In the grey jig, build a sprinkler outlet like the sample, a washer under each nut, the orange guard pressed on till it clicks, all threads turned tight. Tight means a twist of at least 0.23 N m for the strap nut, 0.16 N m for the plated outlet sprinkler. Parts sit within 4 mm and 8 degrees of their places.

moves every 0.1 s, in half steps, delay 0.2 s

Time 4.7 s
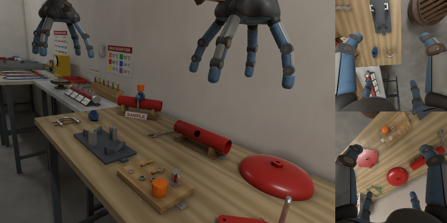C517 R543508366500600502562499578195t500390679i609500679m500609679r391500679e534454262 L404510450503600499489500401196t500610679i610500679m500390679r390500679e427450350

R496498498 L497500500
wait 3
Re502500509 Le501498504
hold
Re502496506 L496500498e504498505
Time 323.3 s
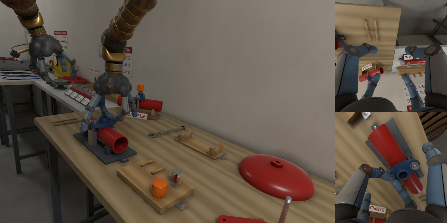C517 R458566427500600500420500560010t500486662i615500677m500516663r384500676e498440348 L384538480518591538402519501110t500565679i564500679m500435679r435500678e414463360

hold
R496496498
hold
R496496498
hold
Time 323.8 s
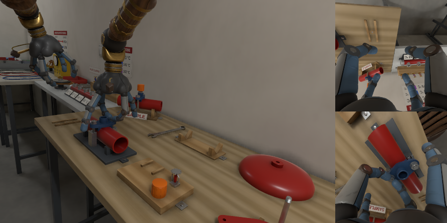C517 R458566427500600500420500560010t500486662i615500677m500516663r384500676e499440348 L384538480518591538402519501110t500565679i564500679m500435679r435500678e414463360

hold
hold
R496496498500518500500
R496496498500532500500
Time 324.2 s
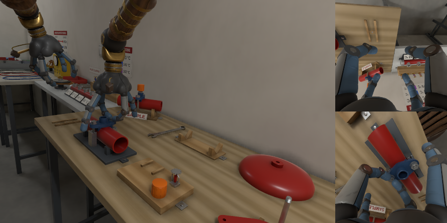C517 R458566427500600500420500559010t500486662i615500677m500516663r384500676e499440348 L384538480518591538402519501110t500565679i564500679m500435679r435500678e414463359

R497498500502536499500
R499500498502538499500
R498500497500538500500e495512496
R496500498500536500500
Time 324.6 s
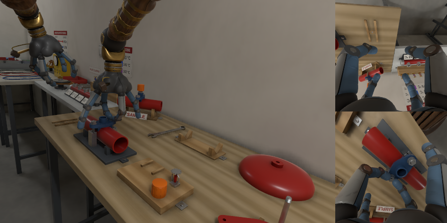C517 R458566427500600500435500576011t500486663i615500677m502516663r384500676e498442347 L384538480518591538402519501110t500565679i564500679m500435679r435500678e414463360

R496500498500522500500m496471473r501500501
hold
hold
R499498498500500500500
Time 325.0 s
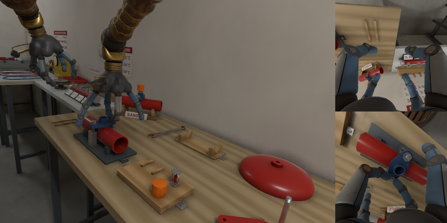C517 R458565427500600500450500587011t500486663i615500677m503517664r384500677e498444345 L384538480518591538402519501110t500565679i564500679m500435679r435500678e414463360

hold
hold
hold
R496500498500504500500t500512490m496481485
R496500498499506498500t500502499m499496498
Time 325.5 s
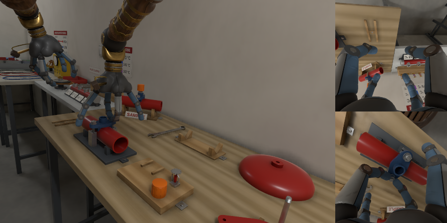C517 R458565427500600500450500586011t500486663i615500677m503517664r385500677e498444345 L383538480518591538402519501110t500565679i564500679m500435679r435500678e414463360

Rt500499500m500501500
R496502498500496500500t500498500m500502500
R496500498500474500500t500498500m500502500
R499500498500458500500t500498500m500503500
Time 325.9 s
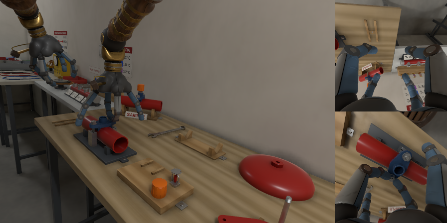C517 R458565427500600499452501588013t500485664i615500677m503517664r385500677e498444345 L384538480518591538402519501110t500565679i564500679m500435679r435500678e414463360

R500498500500468500500t500495499i510500495m499504499r490500495
R499498498500486500500i519500490m498503499r483500491
R498498497500496500500i523500486m497501500r483500490
Ri516500489m498500500r484500489
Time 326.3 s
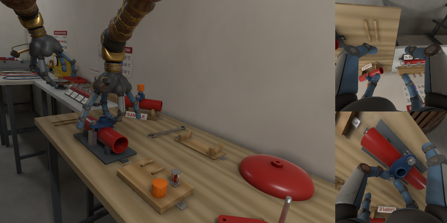C517 R458566427500600500433501574019t500481663i617500676m503520663r383500676e498443347 L383538480518591538402519501110t500565679i564500679m500435679r435500678e414463360

Ri511500491r486500489
Rt500501500i507500494r489500492
Ri505500496
Ri503500497r497500497
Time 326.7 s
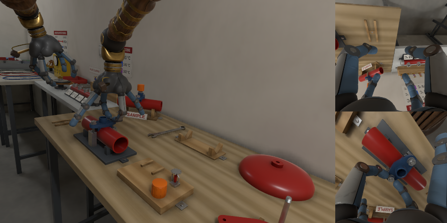C517 R458566427500600499432500573024t500478663i640500662m501521663r362500663e498443347 L383538480518591538402519501110t500565679i564500679m500435679r435500678e414463360

R499498498500498500500t500505500m499495500r499500499
R497498500500496500500i501500499
R497498500500496500500t500505500m500495500
Rt500505500m500494499
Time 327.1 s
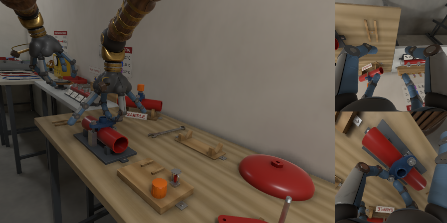C517 R458566427500600499431500573021t500480663i645500658m500521663r355500658e498443347 L383538480518591538402519501110t500565679i564500679m500435679r435500678e414463360

Rt500501500m500499499
Rt500507494i496500504m500488491r504500503
Rt500514488i493500506m500478481r507500506
Rt500518483i493500506m500472474r508500506
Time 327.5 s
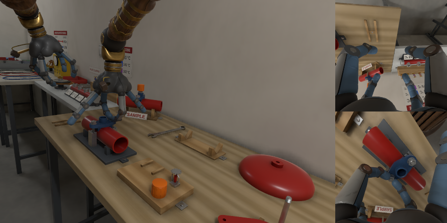C517 R458565427500600499430500572013t500484663i646500657m500517664r354500658e498442347 L383538480518591538402519501110t500565679i564500679m500435679r435500678e414463360

Rt500518484i492500506m500473475r508500506
Ri492500506m500472475r508500506
Ri492500506r508500505
Ri492500505r508500505
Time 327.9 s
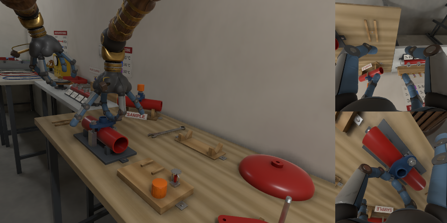C517 R458566427500600499430501572010t500485662i637500665m500515662r364500665e498442347 L383538480518591538402519501110t500565679i564500679m500435679r435500678e414463360

Ri492500505r508500505
Ri492500505r508500505
Ri492500505r509500505
R499498498500508500500i494500503r509500504
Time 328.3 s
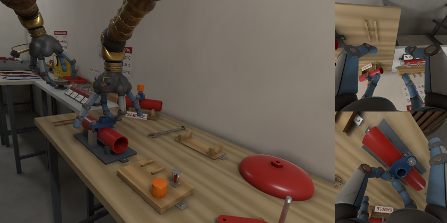C517 R458566427500600499430500572010t500485662i627500671m500515662r373500671e498442347 L383538480518591538402519501110t500565679i564500679m500435679r435500678e414463360

R499498498500524500500e497504500
R498500497502534499500
R498500497502536499500t500519484i497500501r502500501
R496500498500536500500
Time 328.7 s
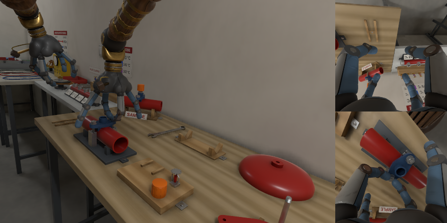C517 R458566427500600499439500580011t500485662i620500675m501516663r383500676e498443346 L383538480518591538402519501110t500565679i564500679m500435679r435500678e414463360

R496500498500536500500i496500501m497471474
R496500498500528500500e494510499
R495500496500514500500
hold
